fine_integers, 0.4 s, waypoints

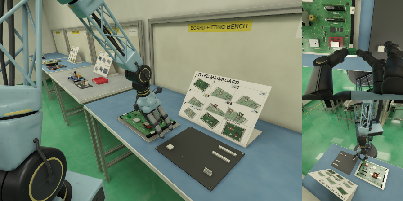R 560 -145 96, 26 -9 -96, -53 -85 -7, 20, tips 0 -24 175, 30 97 176, 0 20 177, -30 100 175. Base. Camera -105 -378 527, 86 30 -41, 31 -95 -5
56005,-14523,9590,29765,-8692,4399,2042,0,-2381,17524,3034,9700,17567,0,1991,17732,-3034,9995,17466,0,0,0

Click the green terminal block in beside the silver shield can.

64806,-686,9199,30084,-8710,3941,587,0,-296,16690,3034,9662,17585,0,-925,16424,-3034,9982,17474,-10,-1,-3
